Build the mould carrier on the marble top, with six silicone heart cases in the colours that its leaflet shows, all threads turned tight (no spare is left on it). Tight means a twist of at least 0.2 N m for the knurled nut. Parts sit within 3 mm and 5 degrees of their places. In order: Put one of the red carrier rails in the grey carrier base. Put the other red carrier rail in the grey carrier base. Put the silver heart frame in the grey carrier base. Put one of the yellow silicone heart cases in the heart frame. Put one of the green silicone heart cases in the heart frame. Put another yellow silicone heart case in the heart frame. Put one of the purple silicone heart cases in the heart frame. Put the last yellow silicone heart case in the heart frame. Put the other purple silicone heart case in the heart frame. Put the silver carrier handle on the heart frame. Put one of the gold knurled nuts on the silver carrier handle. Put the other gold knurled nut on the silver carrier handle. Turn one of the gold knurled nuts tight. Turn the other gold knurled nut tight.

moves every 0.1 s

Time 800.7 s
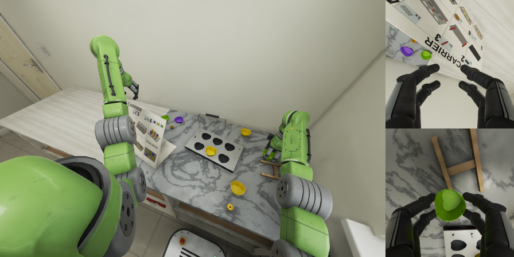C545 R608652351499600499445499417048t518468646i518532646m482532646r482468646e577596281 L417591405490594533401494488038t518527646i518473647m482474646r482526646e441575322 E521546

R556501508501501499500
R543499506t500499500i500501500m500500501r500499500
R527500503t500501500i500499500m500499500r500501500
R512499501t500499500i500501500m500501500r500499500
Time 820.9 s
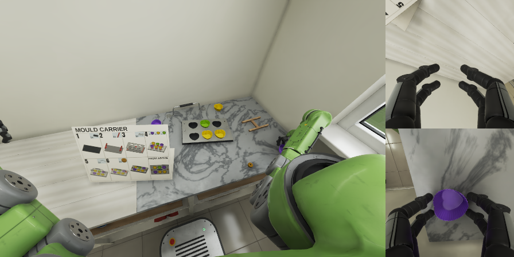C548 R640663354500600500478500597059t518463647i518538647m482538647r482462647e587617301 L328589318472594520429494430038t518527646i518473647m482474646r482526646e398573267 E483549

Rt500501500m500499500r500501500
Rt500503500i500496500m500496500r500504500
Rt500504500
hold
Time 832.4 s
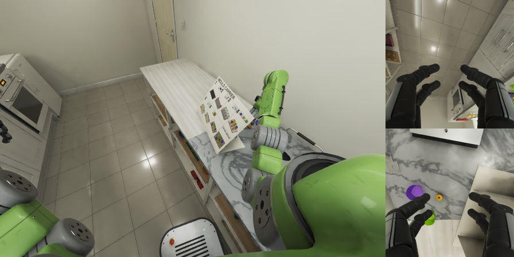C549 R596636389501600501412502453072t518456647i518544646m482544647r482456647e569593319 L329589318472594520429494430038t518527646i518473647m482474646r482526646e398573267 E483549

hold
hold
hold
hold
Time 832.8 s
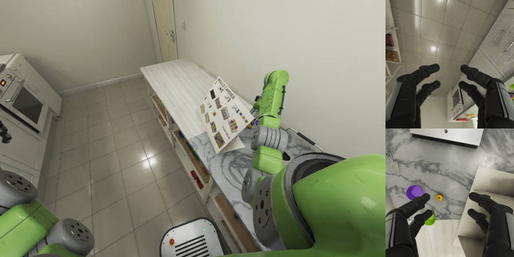C549 R596636389501600501412502453072t518456647i518544646m482544647r482456647e569593319 L329589318472594520429494430038t518527646i518473647m482474646r482526646e398573267 E483549

hold
R511501489
R525503478
R540506465
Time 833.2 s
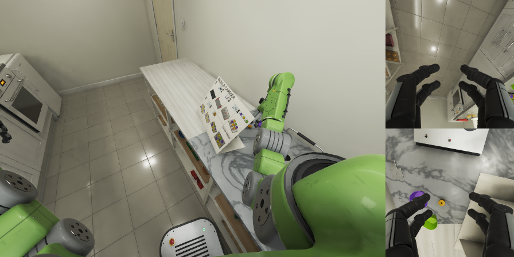C549 R603637384502600501412502453072t518456647i518544646m482544647r482456647e571594316 L329589318472594520429494430038t518527646i518473647m482474646r482526646e398573267 E483549

R548507458
R553509454
R554509455499501500500
R553509455
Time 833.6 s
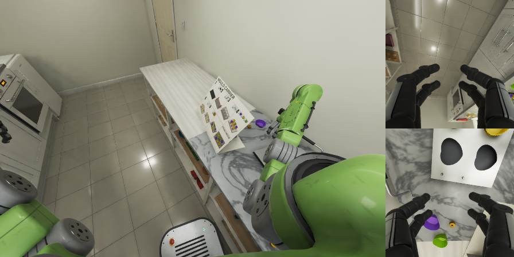C548 R624640366501600501411501454072t518456647i518544646m482544647r482456647e578598306 L328589318472594520429494430038t518527646i518473647m482474646r482526646e398573268 E483549

R552508455
R553508454
R553508454
R554508454500500500500
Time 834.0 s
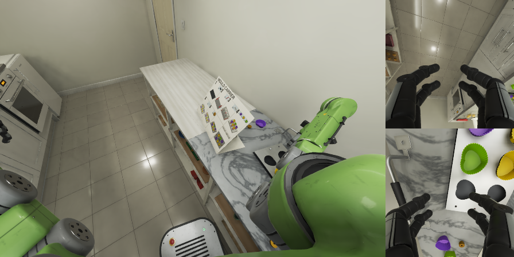C549 R643644350501600501411501454072t518456647i518544646m482544647r482456647e588599298 L328589318472594520429494430038t518527646i518473647m482474646r482526646e398573267 E483549

R553509454
R553508455499501500500
R553508455
R553508455
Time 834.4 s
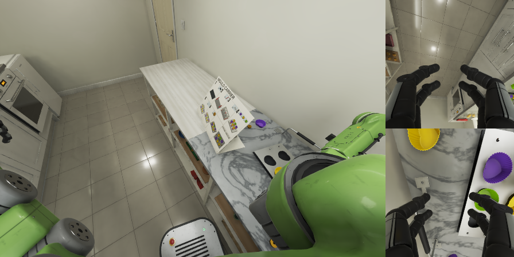C548 R667648329499600500411499454072t518456647i518544646m482544647r482456647e600596292 L328589318472594520429494430038t518527646i518473647m482474646r482526646e398573268 E483549

R553508454
R552508455
R550507457
R541506465500501499500
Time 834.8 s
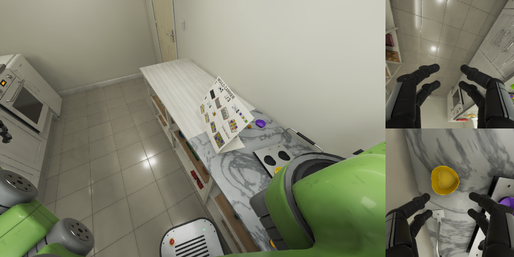C548 R688652311499600500411499454072t518456647i518544646m482544647r482456647e614590285 L328589318472594520429494430038t518527646i518473647m482474646r482526646e398573268 E483549

R530503474
R515501487
R505499496e501502498
Re498506500
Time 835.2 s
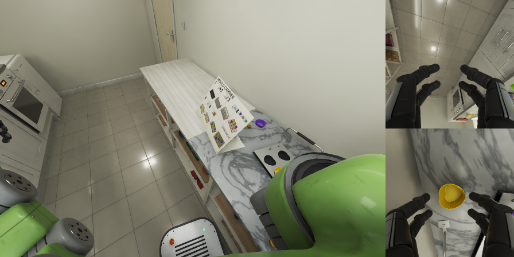C548 R693652307500600500411499455072t518456647i518544646m482544647r482456647e620584283 L328589318472594520429494430038t518527646i518473647m482474646r482526646e397573268 E483549

hold
R499501499
R499512498
R498522498
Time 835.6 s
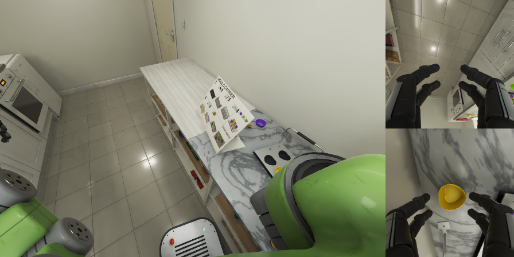C548 R693655306500600500411499455072t518456647i518544646m482544647r482456647e620586283 L328588318472594520429494430038t518527646i518473647m482474646r482526646e398572268 E483549

R498526498501500499500
R498523499
R499514499
hold
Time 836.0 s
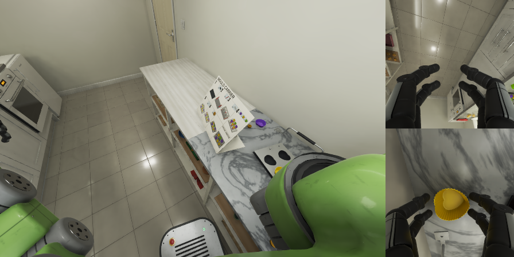C548 R693663306500600500411501455072t518456647i518544646m482544647r482456647e620590283 L328588318472594520429494430038t518527646i518473647m482474646r482526646e397573268 E483549

R500499499
hold
Rt500503500i500497500m500497500r500503500
Rt500509500i500491500m500492500r500508500
Rt500502500i500497500m500498500r500502500
Rt500502500i500496500m500496500r500504500
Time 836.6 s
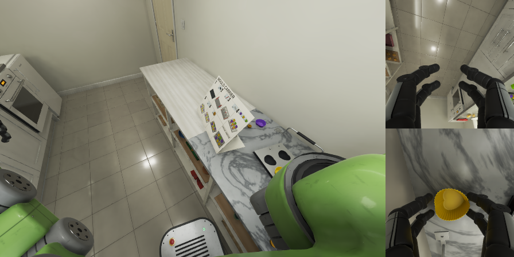C548 R693663306501600500411501455061t518462647i518539646m482540647r482461647e620591283 L328588318472594520429494430038t518527646i518473647m482474646r482526646e397573268 E483549

Rt500503500i500497500m500496500r500504500
Rt500505500i500495500m500495500r500505500
Rt500505500i500495500m500495500r500505500
Ri500496500m500496500r500504500
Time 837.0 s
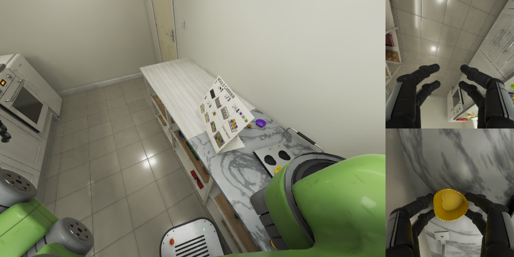C548 R693663306501600500411501455055t518465647i518535647m482535647r482465647e620591283 L328588318472594520429494430038t518527646i518473647m482474646r482526646e397573268 E483549

hold
Rt500503499i500496499m500496499r500504499
Ri500496499m500496499r500504499
Ri500496500
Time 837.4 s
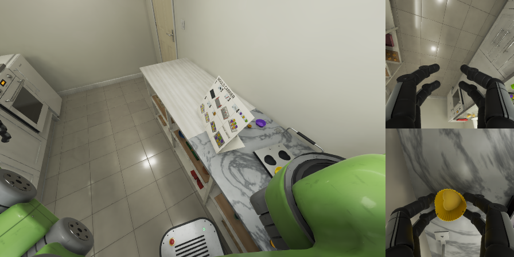C548 R693663306501600500411501455050t518467646i518533646m482533646r482468646e620591283 L328588318472594520429494430038t518527646i518473647m482474646r482526646e397573268 E483549

hold
Ri500499500m500499500r500501500
R499497499i500499500
R499484499t500501501
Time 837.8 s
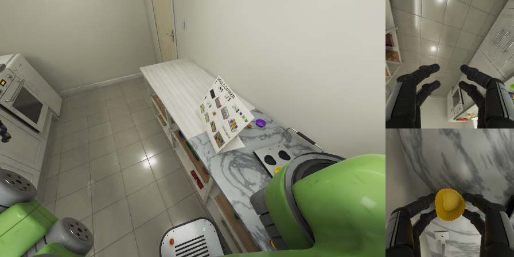C548 R693662306501600500411501455048t518468646i518531646m482531646r482469646e619591283 L328588318472594520429494430038t518527646i518473647m482474646r482526646e397573268 E483549

R496470501
R486461507500501500500
R472462515500502501500
R457475525500503501500t500501500m500499500r500501500
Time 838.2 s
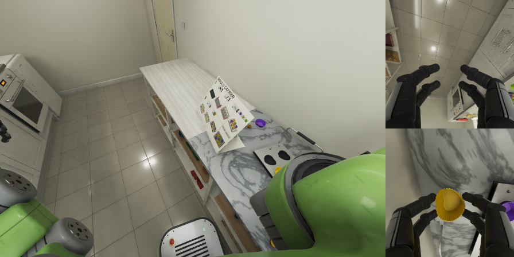C548 R686648311501600501410502457047t518468647i518531646m482531646r482469646e614591283 L328588318472594520429494430038t518527646i518473647m482474646r482526646e397573268 E483549

R447489532499504501500i500499500
R441501536499505502500
R441503537500505502500t500499499i500501500m500501500r500498500
R441505537500505502500t500501500i500499500m500499500r500501500
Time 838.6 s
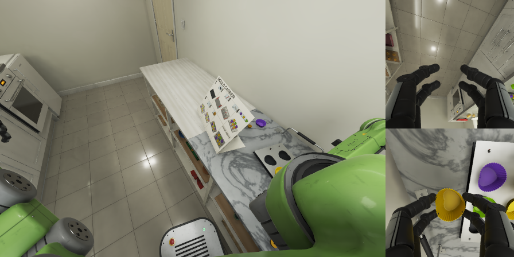C549 R663647326501600501407501463048t518468646i518531646m482531646r482469646e599601287 L328588318472594520429494430038t518527646i518473647m482474646r482526646e398573268 E483549

R442505537500505502500t500499500i500501500m500501500r500498500
R442505536500505502500t500501500i500499500m500499500r500501500
R444505534500504501500
R454504528499503501500
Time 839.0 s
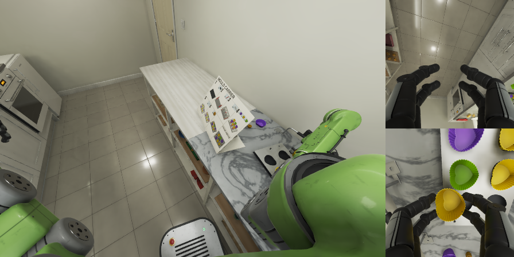C548 R640649340501600500405501469047t518468646i518531646m482531646r482469646e585607291 L328589318472594520429494430038t518527646i518473647m482474646r482526646e398573268 E483549

R467503521499503501500
R482501511
hold
hold
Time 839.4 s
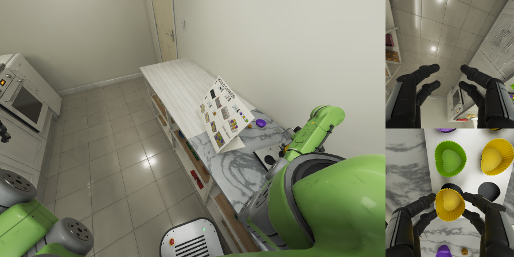C549 R634650344501600499404500471047t518468646i518531646m482531646r482469646e580608293 L328588318472594520429494430038t518527646i518473647m482474646r482526646e398572267 E483549

hold
R498508499500499500500
R497516499t500499500i500501500m500502500r500498500
R497520498499499499500t500501500i500499500m500499500r500501500
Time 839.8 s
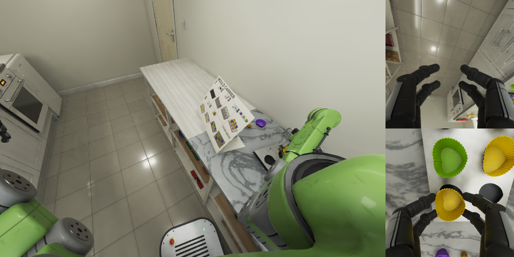C548 R633654344501600499405500470048t518468646i518532646m482531646r482469646e580610293 L328589318472594520429494430038t518527646i518473647m482474646r482526646e398573268 E483549

R498518498t500499500i500501500m500501500r500499500
R499516499t500501500i500498500m500499500r500502500
R500515499i500499500r500501500
Rt500501500
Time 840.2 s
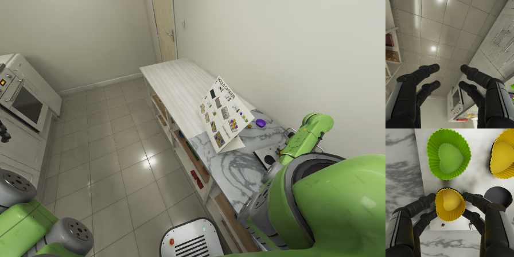C548 R633661344501600499405501470047t518468647i518531647m482531646r482469646e579615292 L328588318472594520429494430038t518527646i518473647m482474646r482526646e398573268 E483549

R500503499t500499500i500501500m500501500r500499500
Rt500498500i500502500m500502500r500498500
Rt500498500i500503500m500503500r500497500
Rt500497500i500504500m500504500r500497500
Rt500494500i500508500m500508501r500494500
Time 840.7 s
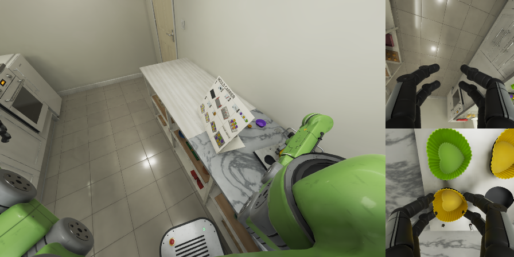C548 R633661344501600499405501470053t518464647i518533646m482533646r482466646e579615292 L328589318472594520429494430038t518527646i518473647m482474646r482526646e398573268 E483549

Rt500488500i500515500m500515501r500487500
Rt500490500i500517500m500518501r500484500
Rt500494500i500514500m500518500r500491500
Rt500499500i500504500m500514500r500498500
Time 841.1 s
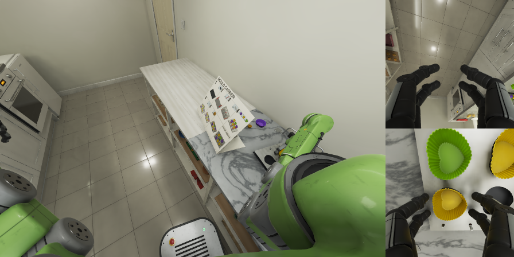C548 R633661344501600499405501470081t518454647i518550646m482548646r482452646e579615292 L328589318472594520429494430038t518527646i518473647m482474646r482526646e398573268 E483549

Ri500498500m500510500
Ri500496500
Rm500503500
Ri500498500m500501500
Rm500499500
Rm500498500
R500499499t500497500i500501500m500500501r500498500
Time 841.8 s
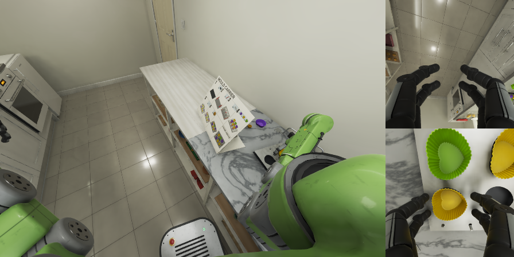C548 R633661344501600499405501470077t518454647i518547646m482552646r482453646e579615292 L328589318472594520429494430038t518527646i518473647m482474646r482526646e398573268 E483549

R499487500m500499501
R498473504501499499500t500501500i500498500m500497500r500502500
R495468520503497500500t500503500m500496500
R492475539504494501500m500495500
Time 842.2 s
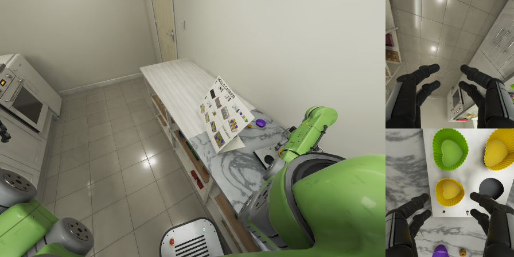C548 R631651350501600501406501467076t518454647i518546646m482549647r482454646e579611294 L328588318472594520429494430038t518527646i518473647m482474646r482526646e398573268 E483549

R489487555505491501500t500498500m500499500r500501500
R488497563507490501500t500506500i500488500m500488500r500512500
R488502566508490500500t500499500i500499500m500498500r500501500
R487503566509490500500t500506500i500492500m500491500r500508500
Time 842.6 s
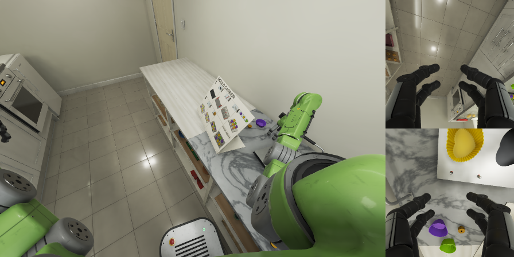C549 R627650372499600508410503456067t518457647i518539646m482542647r482461647e582606307 L328589318472594520429494430038t518527646i518473647m482474646r482526646e398572267 E483549

R487502565510490500500t500499500i500505500m500502500r500495500
R488502562510490500500m500502500
R490500551508492499500
R492500537506495499500
